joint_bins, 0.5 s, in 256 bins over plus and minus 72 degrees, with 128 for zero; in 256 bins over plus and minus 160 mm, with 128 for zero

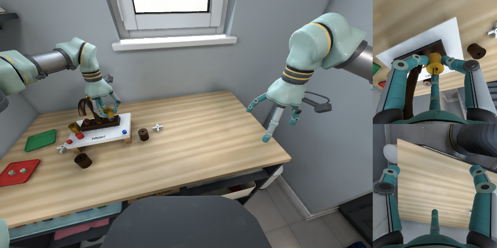R joints 105 54 -83 110 -123 133 100, 439 -282 202, 0 0 -100, 0 100 0, 142, tips 0 -82 147, 71 41 147, -71 41 147. L joints 108 38 -113 64 -106 109 -81, 591 343 131, -6 1 -100, 36 -93 -3, 30, tips 0 23 146, 20 -11 146, -20 -11 146. Torso joints 310. Base. Camera 109 -1 510, 72 -1 -69, -1 -100 0

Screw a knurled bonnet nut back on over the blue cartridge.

128 128 128 128 128 128 128 255 128 128 128 128 128 128 128 128 128 127 128 128 129 128 127 129 28 128 128 128 128 128 128 128 128 128 128 128 128 128
